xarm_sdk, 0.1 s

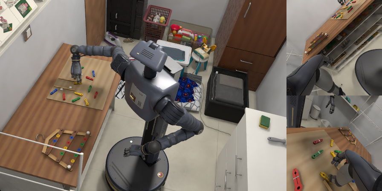R 159 -600 75, 2 0 -100, 49 87 1, 32, tips 14 23 125, 23 71 126, 6 70 125, -10 40 66, -21 39 60. L 199 137 35, 0 0 -100, -50 86 0, 96, tips 15 12 123, 21 -106 124, 4 -106 125, -13 -107 122, -28 -104 102. Base. Camera 870 747 1622, -49 -46 -74, -77 63 11
right.set_servo_cartesian([159.1, -600.0, 74.9, 179.4, 0.8, 150.9])
right.set_gripper_position(286)
right.move_thumb(14.5, 23.3, 124.7)
right.move_index(23.3, 70.6, 125.7)
right.move_middle(6.2, 70.5, 125.4)
right.move_ring(-10.0, 40.0, 65.8)
right.move_little(-21.5, 38.7, 59.7)
left.set_servo_cartesian([198.9, 137.1, 35.2, -180.0, -0.1, -149.8])
left.set_gripper_position(850)
left.move_thumb(15.1, 12.0, 123.1)
left.move_index(21.1, -105.7, 124.2)
left.move_middle(4.0, -106.2, 125.3)
left.move_ring(-12.5, -106.9, 121.5)
left.move_little(-28.1, -104.4, 102.2)
base.move(0.0, 0.0, 0.0)

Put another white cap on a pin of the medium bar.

right.set_servo_cartesian([125.7, -643.4, 73.1, 179.8, 0.3, 150.9])
right.set_gripper_position(290)
right.move_thumb(14.6, 23.1, 124.7)
right.move_index(23.4, 70.6, 125.7)
right.move_middle(6.2, 70.6, 125.4)
right.move_ring(-10.1, 39.9, 65.0)
right.move_little(-21.3, 38.7, 59.7)
left.set_servo_cartesian([198.9, 137.3, 35.0, -180.0, -0.1, -149.8])
